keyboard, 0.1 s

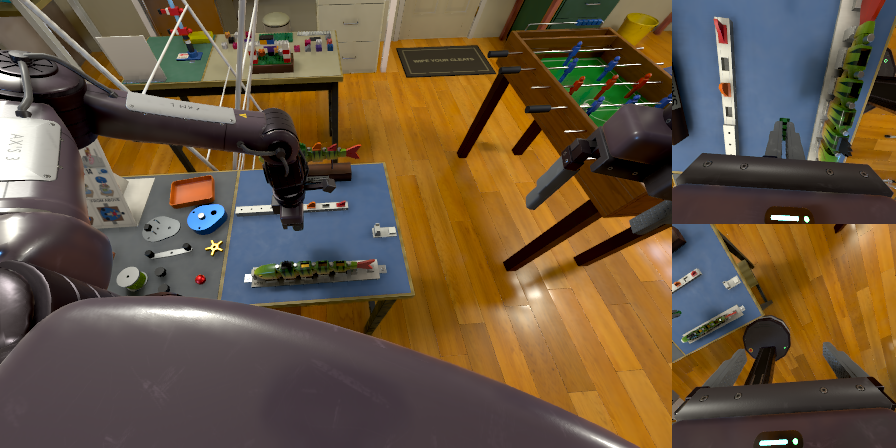R 309 270 182, 0 100 0, 95 0 -30, 110. L -101 597 356, 0 100 0, 8 0 -100, 5. Base. Head 18 59. Camera 1499, 0 86 51, 100 0 0

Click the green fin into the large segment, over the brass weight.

L> d5 r2 s22 x5
